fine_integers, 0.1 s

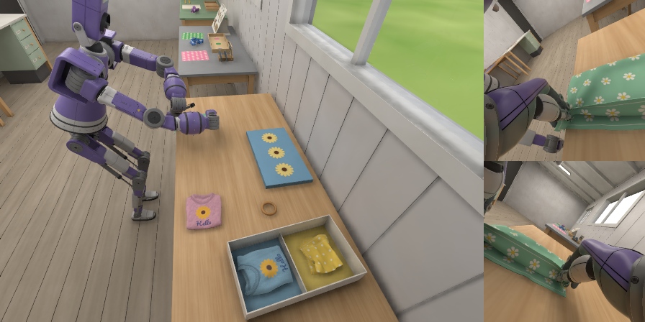R 584 -23 27, 1 47 -88, 1 88 47, 0, tips 20 46 125, 21 58 127, 6 41 122, -13 47 122. L 391 -39 26, 2 -3 -100, 53 -84 3, 0, tips 19 -49 124, 25 -57 127, 5 -46 125, -12 -47 122. Base. Camera 559 -1203 841, 14 70 -70, 99 -16 4
58413,-2287,2732,135,30456,7538,0,2019,4591,12498,2053,5786,12737,572,4107,12180,-1270,4707,12178,39096,-3926,2597,29877,8648,188,0,1912,-4854,12425,2543,-5686,12730,545,-4578,12493,-1245,-4710,12166,0,0,0

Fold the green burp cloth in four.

58434,-2604,2732,400,30413,7527,41,1940,7960,10760,1953,3333,11625,554,3758,11957,-1269,4782,12177,39105,-4243,2497,29877,8637,187,49,1940,-7937,10800,1886,-3367,11717,514,-3670,11986,-1243,-4759,12162,0,0,0
